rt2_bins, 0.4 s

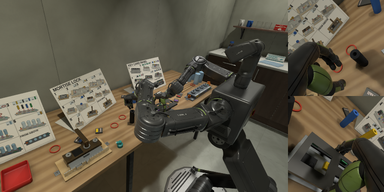R 428 82 93, -1 -1 -100, 100 0 -1, 87, tips 15 -3 125, 24 99 126, 6 99 125, -10 42 56, -22 42 51. L 457 301 165, 0 -1 -100, -100 0 0, 28, tips 15 -25 125, 24 -68 125, 7 -68 125, -10 -40 66, -22 -39 59. Base. Camera -111 830 703, 59 -64 -50, -71 -70 7

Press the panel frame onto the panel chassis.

0 130 137 109 128 128 129 64 128 128 128 128 128 128 128 128 128 128 128 128 128 128 128 128 128 128 128 128 128 182 128 128 128 128 128 128 128 128 128 128 128 128 128 128 128 128 128 128
